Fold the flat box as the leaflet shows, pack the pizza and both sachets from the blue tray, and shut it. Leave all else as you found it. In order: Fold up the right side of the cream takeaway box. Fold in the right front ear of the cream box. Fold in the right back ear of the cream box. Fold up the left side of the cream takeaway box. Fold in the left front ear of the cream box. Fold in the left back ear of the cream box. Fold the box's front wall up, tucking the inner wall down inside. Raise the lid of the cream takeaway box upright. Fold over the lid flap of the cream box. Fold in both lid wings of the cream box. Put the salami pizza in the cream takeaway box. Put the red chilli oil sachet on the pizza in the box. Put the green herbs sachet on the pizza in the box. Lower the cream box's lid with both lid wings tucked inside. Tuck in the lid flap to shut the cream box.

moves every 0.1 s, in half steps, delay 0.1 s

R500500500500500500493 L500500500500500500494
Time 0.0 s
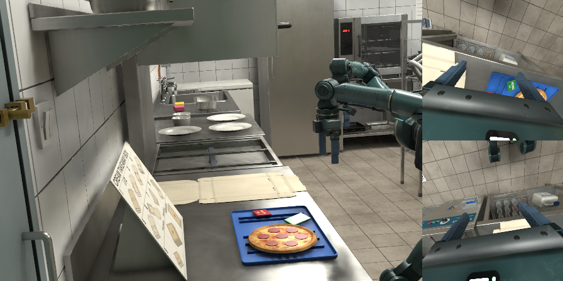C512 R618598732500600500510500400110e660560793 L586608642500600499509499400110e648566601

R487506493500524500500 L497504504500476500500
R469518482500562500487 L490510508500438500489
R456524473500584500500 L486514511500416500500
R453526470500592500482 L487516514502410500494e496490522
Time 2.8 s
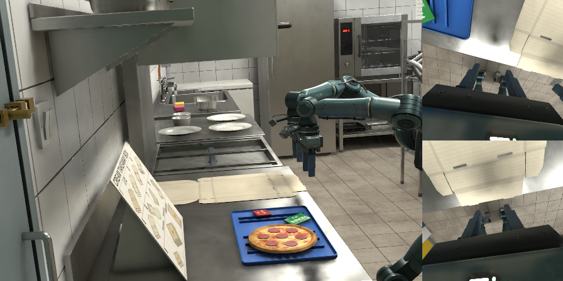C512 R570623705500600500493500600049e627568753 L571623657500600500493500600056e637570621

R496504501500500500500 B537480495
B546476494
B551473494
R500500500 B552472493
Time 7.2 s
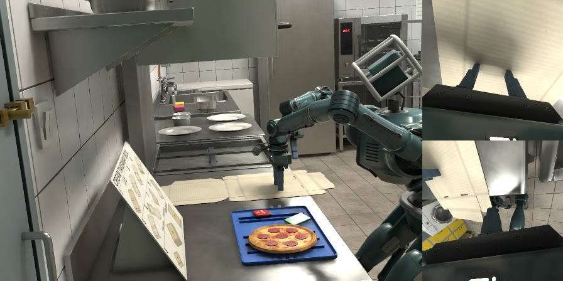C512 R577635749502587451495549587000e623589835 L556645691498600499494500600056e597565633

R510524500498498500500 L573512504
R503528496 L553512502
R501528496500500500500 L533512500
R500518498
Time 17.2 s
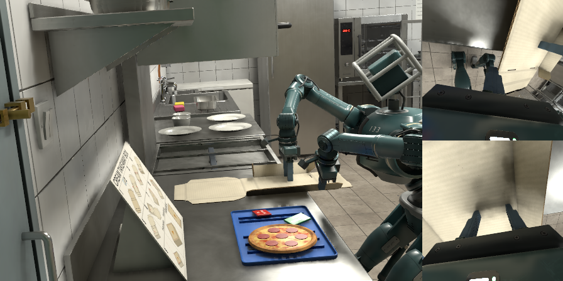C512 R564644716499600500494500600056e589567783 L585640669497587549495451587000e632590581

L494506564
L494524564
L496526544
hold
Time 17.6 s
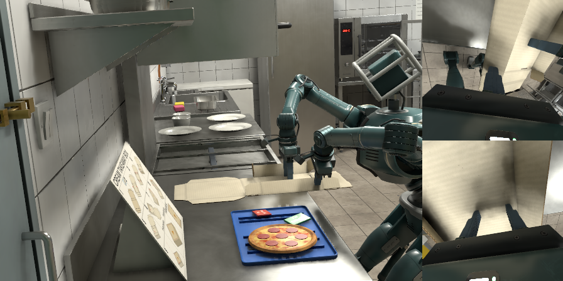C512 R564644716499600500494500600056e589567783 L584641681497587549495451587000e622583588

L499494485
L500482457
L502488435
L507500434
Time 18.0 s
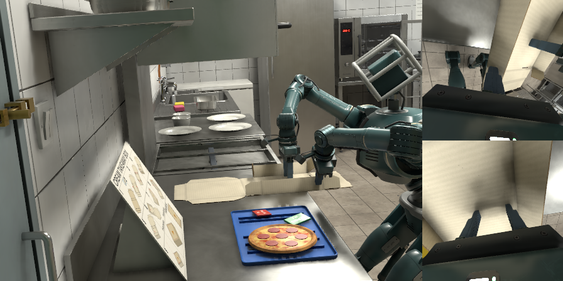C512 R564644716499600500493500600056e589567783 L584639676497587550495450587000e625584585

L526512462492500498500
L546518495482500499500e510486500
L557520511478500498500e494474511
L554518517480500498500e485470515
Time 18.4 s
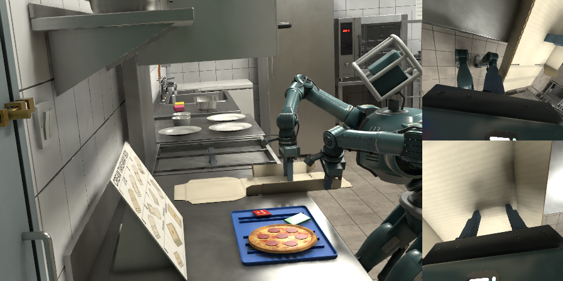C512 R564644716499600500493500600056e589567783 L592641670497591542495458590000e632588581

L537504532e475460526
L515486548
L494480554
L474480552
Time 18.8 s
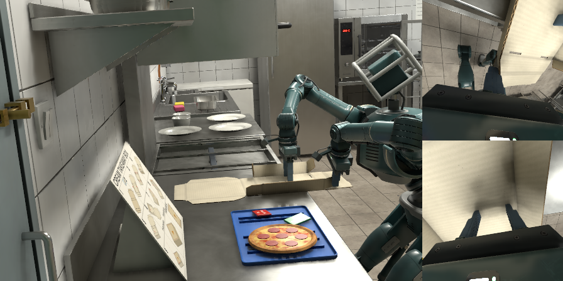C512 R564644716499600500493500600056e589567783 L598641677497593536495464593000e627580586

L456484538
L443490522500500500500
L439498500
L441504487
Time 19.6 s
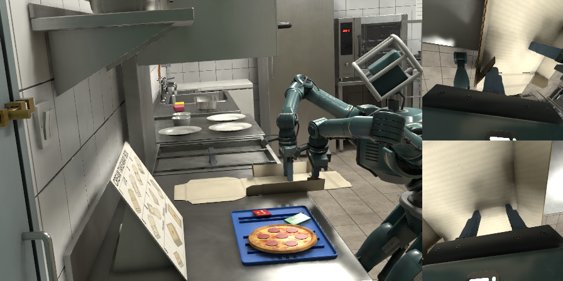C512 R564644716499600500494500600056e589567783 L584638683498593536495464593000e616576595

L555460499
L543450476
L488468467
L430494470
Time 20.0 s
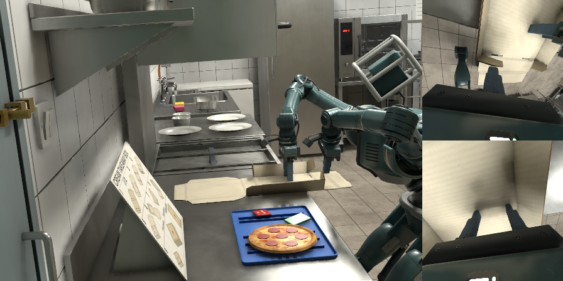C512 R564644716499600500494500600056e589567783 L592630681497593536495464593000e623574592

L404506471
L399508472e469508514
L402508471e468506518
L402506471e466508520
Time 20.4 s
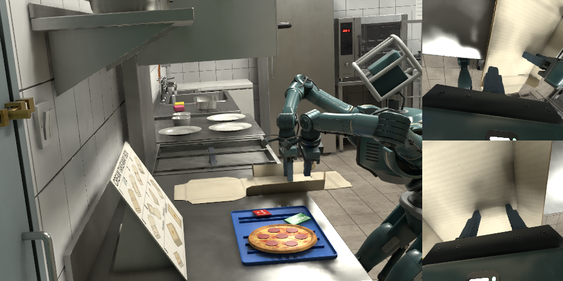C512 R564644716499600500494500600056e589567783 L572630675498593536495464593000e618577593

L402506471
L401506473
L402508471
L402508471
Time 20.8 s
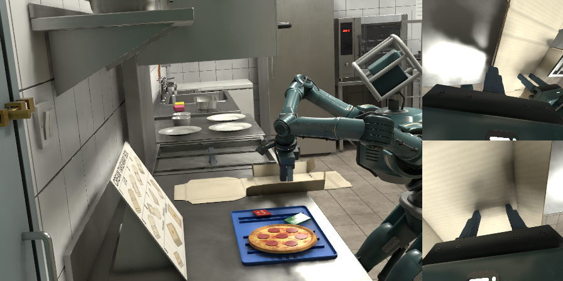C512 R564644716499600500494500600056e589567783 L550631668498593536495464593000e610579598

L401510473
L408518480
L435546500
L463568523e470522531
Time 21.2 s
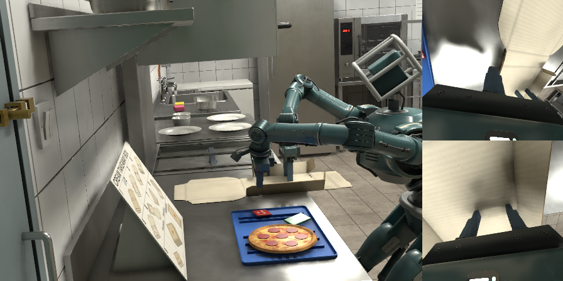C512 R564644716499600500494500600056e589567783 L530635664498593536495464593000e599584607

L477540546e475508536
L484496562
L506478562
L530478557
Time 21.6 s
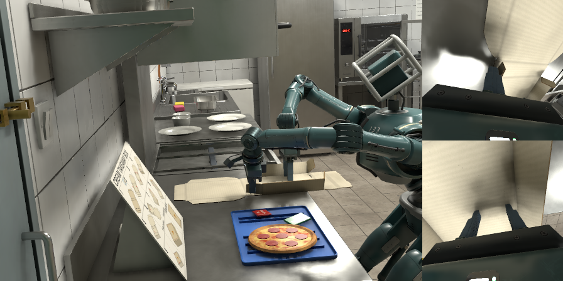C512 R564644716499600500494500600056e589567783 L527640676498593536495464593000e593585616

L549486540
L563496520500500500500
L563506492
L550512475
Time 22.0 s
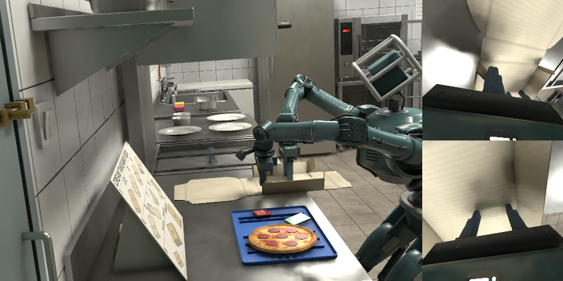C512 R564644716499600500494500600056e589567783 L538638681497593536495464593000e596582613

L531512477
L512506488
L503502494
hold
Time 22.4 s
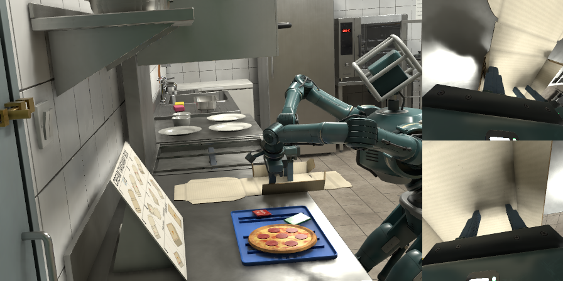C512 R564644716499600500494500600056e589567783 L544639677497593536495464593000e601582606

hold
hold
hold
hold
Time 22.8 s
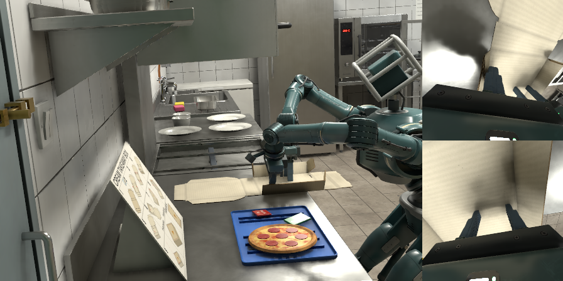C512 R564644716499600500494500600056e589567783 L544639677497593536495464593000e601582606

L498504500
hold
hold
hold
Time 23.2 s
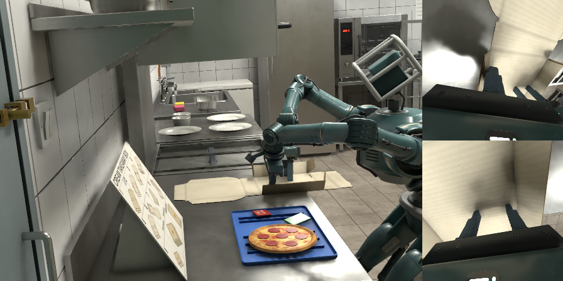C512 R564644716499600500494500600056e589567783 L544640677498593536495464593000e601582606

L468490516
L442472527
L437452508
L447442480500500500512
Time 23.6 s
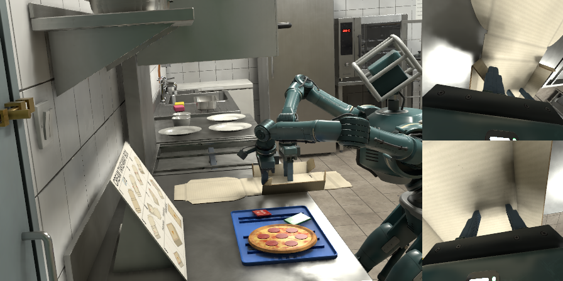C512 R564644716499600500494500600056e589567783 L537635681498593536495464593000e597581612

R496516499 L467462469495500503500
R484516497 L490488478489500504522
R452516497 L498498481487498504500
R421516497 L498500481489498506516e510480500
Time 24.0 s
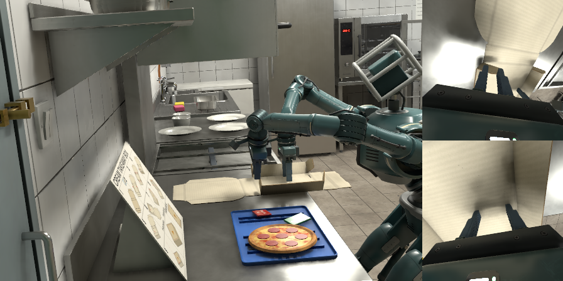C512 R561644715500600500493500600056e589567782 L531628675496595531495469595024e596579616

R407514496 L498500481489500506500
R405514498 L500498480487500504515
R405514498 L500500482487498504500
R413512497 L500500482489498504515
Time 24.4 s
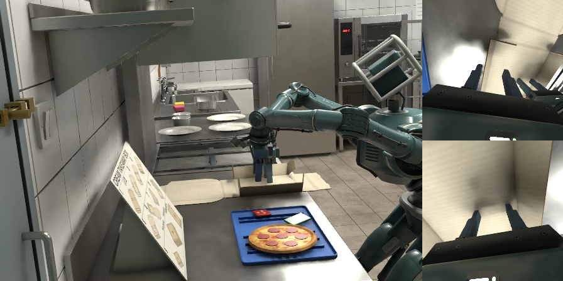C512 R540644714500600500494500600056e582576774 L531628670491597521496479598048e598575616

R437512498 L500500482489500504500
R464506499 L499500484487500504514
R487474502 L493498495489500504500
R508436502 L485500505491500502514
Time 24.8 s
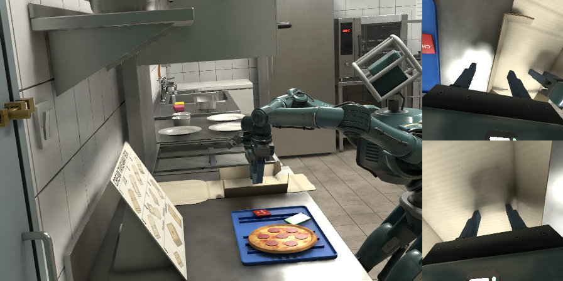C512 R531643714500600500494500600056e580579770 L531627667489598513496486599071e599573616

R532416502e526448513 L484500509489498502500
R554428506500502502510 L484500509489498502514
R569452513501502506500 L482500509491498502500
R578476519500500512518 L482500511492498500513
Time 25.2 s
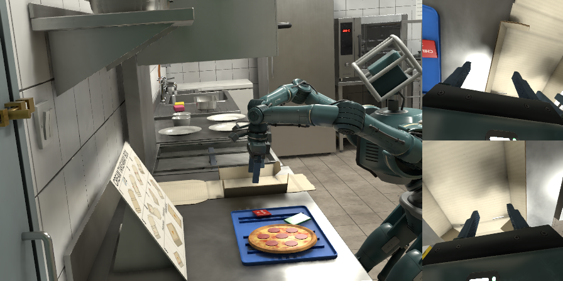C512 R542627715497600500494500600066e587567776 L527627669487599505495494600094e596572623

R583494524499500516500 L482500511492500500500
R586504529499500516517 L485500513491500502505
R588508529499498516500 L490506522491498502500
R586508529499498518516 L495510538492498500500
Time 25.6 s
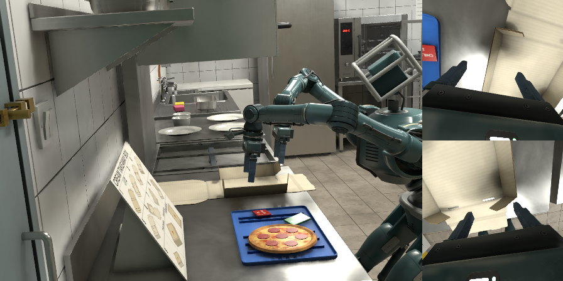C512 R558626721486599499494500600091e595561787 L524627672486599499494500600107e594572628

R588510529499500518500e555468543 L496512544492500498500
R586512529499500516509 L498510542494500499500
R577524523500500512500 L499506526
R562536514500500508500
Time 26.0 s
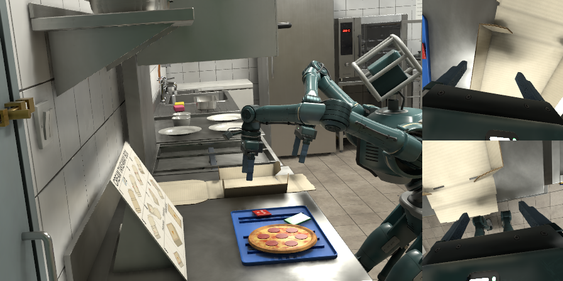C512 R577629727472596498494500600109e607555797 L523630681487599494494505600107e591573637

R537528507
R518514503
hold
R500502500
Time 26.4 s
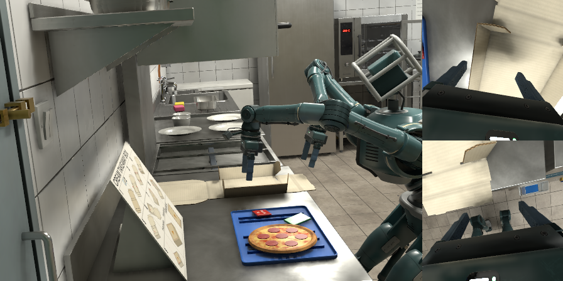C512 R584634728469595498494500600109e610553798 L523630681487599494494505600107e590573638

hold
hold
hold
hold
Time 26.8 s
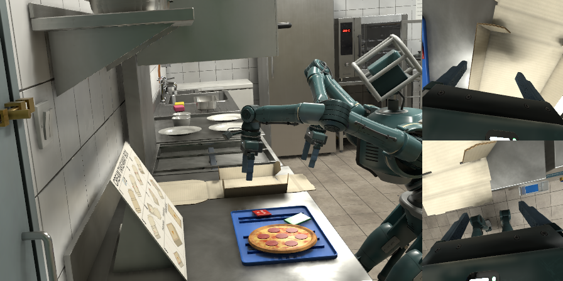C512 R584634728469595498494500600109e609553798 L523630681486599494494505600107e590573638

hold
hold
hold
R502528500 L505544497
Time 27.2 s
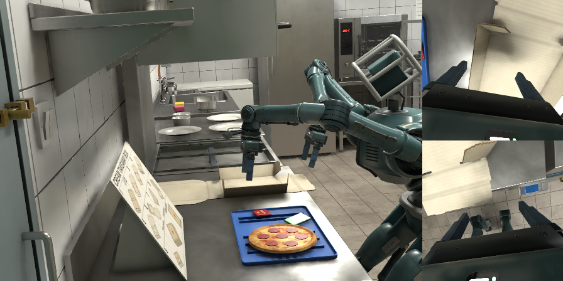C512 R584634728469595498494500600109e609553798 L523630681486599494494505600107e590573638

R504556501 L507586495
R502564500e476506475 L505586495
R500558500 L502560498
R485534501 L502528500
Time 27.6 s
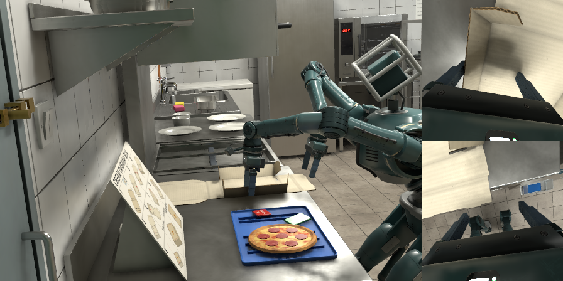C512 R584647728469595498494500600109e604555793 L524644681486599495494504600107e589578635

R467508500 L500522500498500500503
R468476498
R478454500498500502500
R468444498491498502500
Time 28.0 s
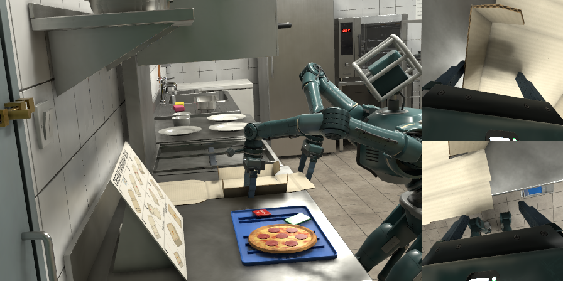C512 R580645728470595498493500600109e603556794 L524645681485599497493502600109e589578634

R456446496483496503500 L504520499
R444456493475494501500
R436468494469490500500
R430480493470484498500e498550553
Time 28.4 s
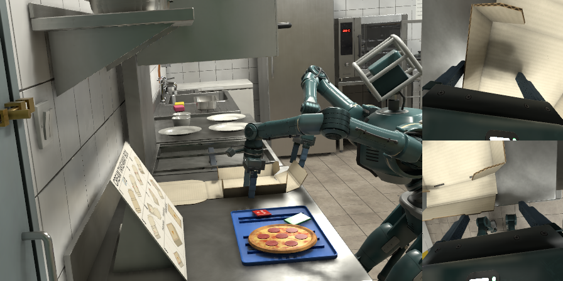C512 R570633727470593479485518597110e607563809 L524645681484599497493502600110e589578633

R428488492472478499500e488554539
R428496492474472497500e478558528
R434500491478468496488 L504520499493502497490
R456502487487472495500 L504520503
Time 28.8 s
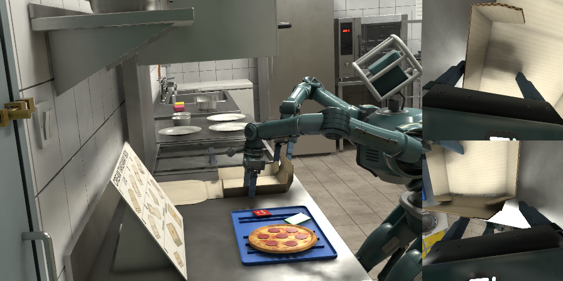C512 R557631726479588458468535588109e604573814 L524645681484599497493502600109e589578633

R478500486493476495477 L503520505491502494485
R487498483493478493500 L503520505
R489500484492478490500 L503520505493502497488
R492500486493486493500 L502522509
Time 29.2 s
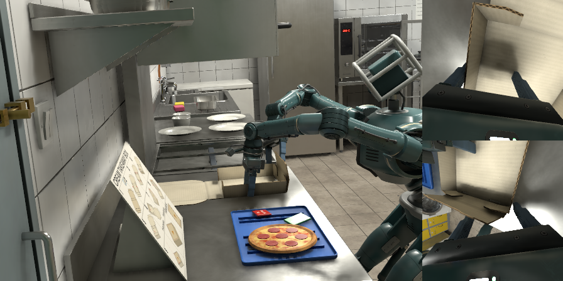C512 R553631722495585448453544576087e597581813 L524645683485599497493502600082e588579635

R495500493498498498494 L503522507
R489502496501512496500
R480504496504524491494
R480506496511526486500
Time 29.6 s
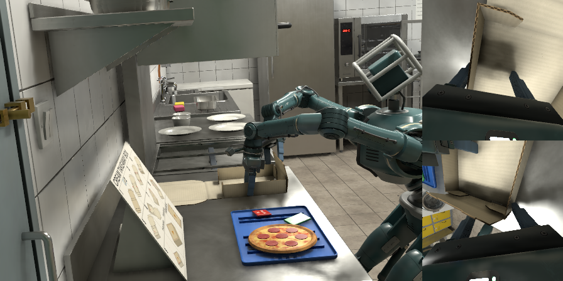C512 R551631722496586449460546580075e596581811 L524645684485599497493502600079e588579636

R484508497517522485496
R486510497521520484500
R486512497523516484500
R488514498527506489500
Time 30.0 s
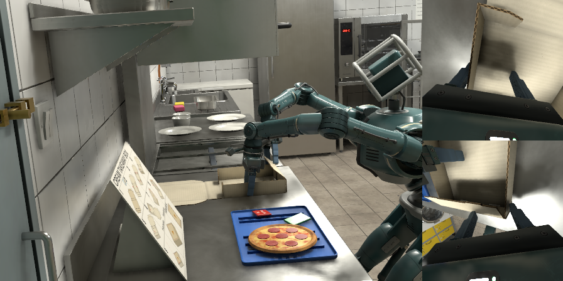C512 R549632721500591460475539589071e593577805 L524645684484599496493502600079e588579636

R494514499527496495500
R498514500529488497500
R502516498529486499500 L501520504494502497509
R504516499518490500500 L502508500
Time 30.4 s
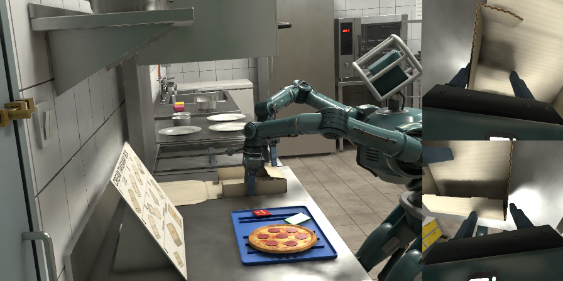C512 R548633721504597478472522593071e590574795 L524645684485599496493502600079e588579636

L502490498494502497510
L502454500
R502512500504500499500 L502420498498496500495
L513426498500478498500e518462510
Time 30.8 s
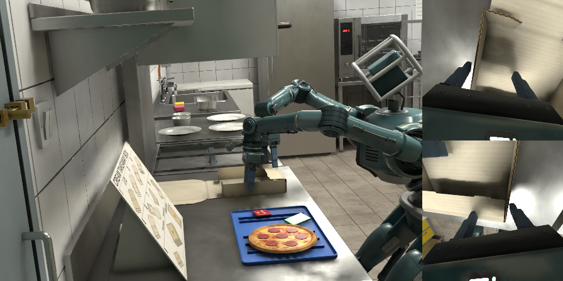C512 R548633721505598482469519593071e589573792 L524638683486599495493504600088e589577637

L526456501505456495494e517466507
L534476503507440495500
L540488502507432493493
L542494502509432494500
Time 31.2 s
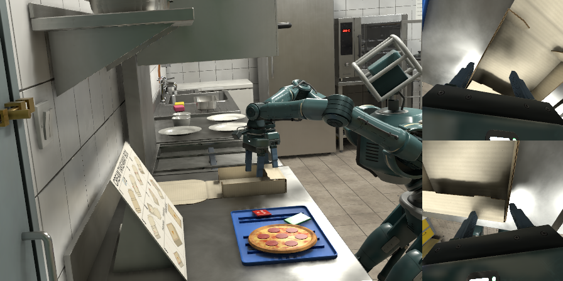C512 R548633721505598482469519593071e589573792 L530628684491599494458502591074e593569638

L542494502509430494493
L542494504509430494500
L542496504507428493494
L544500506507428495500
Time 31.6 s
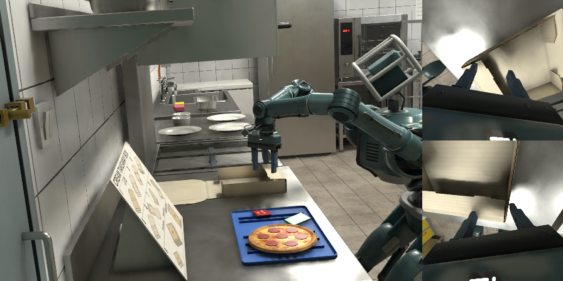C512 R548633721505598482469519593071e589573792 L540627684497600498418499557060e597565635

L545506511505430497494
L546512513503430496500e526468503
L544518515502434498500
L527528509500460498500
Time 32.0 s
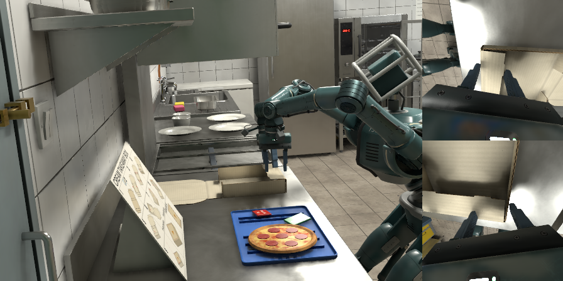C512 R548633721505598482469519593071e589572792 L552629687499600500400499501053e603557634

L507540503500486498500
L498546502
L500548500500500500490
L502550500
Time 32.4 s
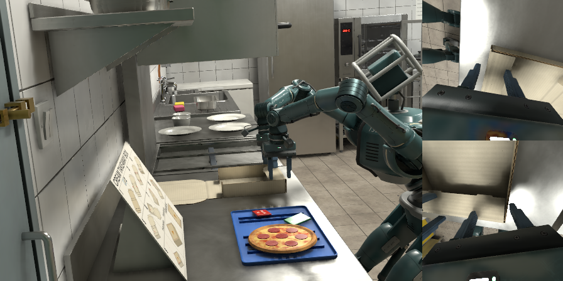C512 R548633721505598482469518593071e589573792 L553636687500600500400500494052e602558634

R504508501 L504548499500500498479
R504502501 L508532500
R504496501 L512514500500502498480
R502494500 L512500500
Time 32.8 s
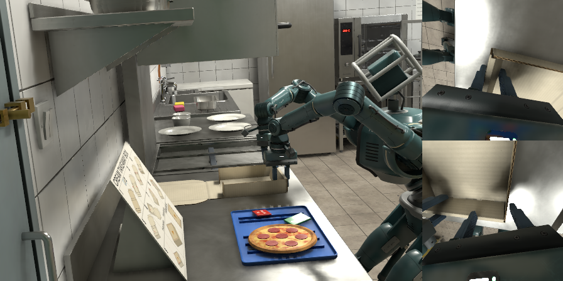C512 R548633721505598483469518593071e589572792 L554644687500600500400500494026e600560634

L510496500500502498490
L508496502501500496490
L504494501501500496491
L502496500500502498491
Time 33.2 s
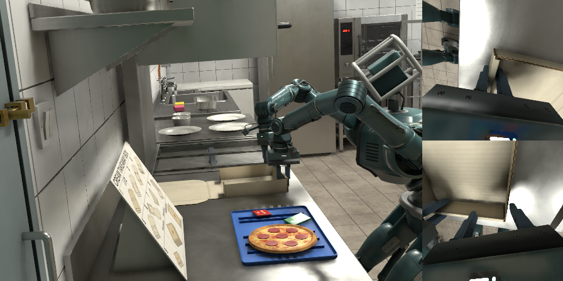C512 R549632721505598483469518593071e589572792 L556643687499600500400499494015e602559634

L500496500500502498492
L500498502501500496494
L500498502501500496495
L500498502500500498495
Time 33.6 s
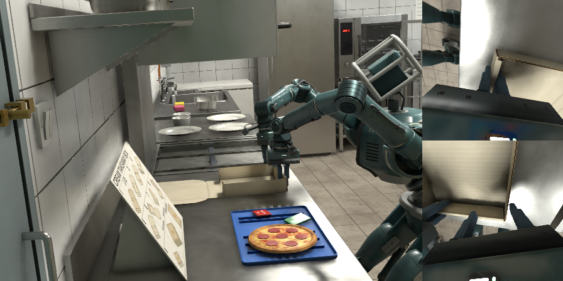C512 R549632721505598483469518593071e589572792 L556643687499600500400499494009e602559634

L500498500500500498495
hold
hold
R500512500 L500500502
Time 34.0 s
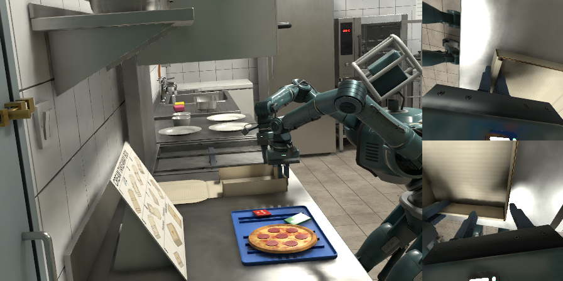C512 R549632721505598483469518593071e589572792 L556642687500600499400500494009e601559634

R500520500e499500496 L500502502
R502526500 L500502502
R502532500 L500500502500500500510
R502536502
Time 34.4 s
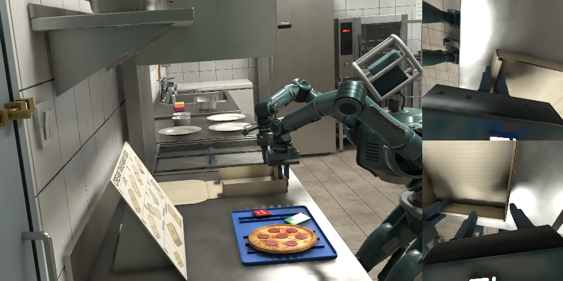C512 R548633721505598481469519593071e589572792 L556643687500600500400500494014e601560634

R502534502 L500500500498500500508
R502534502
L496496499
R502534502 L496460497500500500500
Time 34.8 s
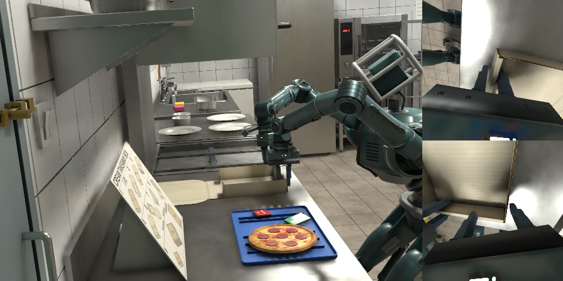C512 R548634721505598480469521593071e589573793 L556642687500600500400500494022e601559634

R502528502510500500503 L495426493502502502506
R502498502 L488426469506514509500
R501468496 L476448444511526516504
R498462481513510505500 L468464423514534523500e532524398
